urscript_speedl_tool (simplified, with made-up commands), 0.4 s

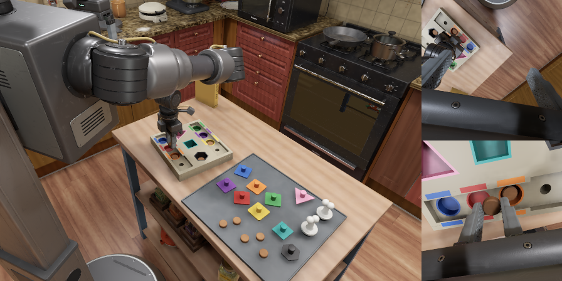R -137 762 905, 0 100 0, 57 0 -82, 26. L -326 341 859, 0 100 0, -92 0 38, 110. Base. Camera 832, 2 64 77, 100 -2 0

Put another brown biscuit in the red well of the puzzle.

right: speedl(in_tool([-0.006, -0.039, 0.013, 0.00, 0.00, 0.00]), a=5)
right: rq_move(200)
left: speedl(in_tool([0.000, 0.000, 0.000, 0.00, 0.00, 0.00]), a=5)
left: rq_move(0)
set_base([0.000, 0.000, 0.000])
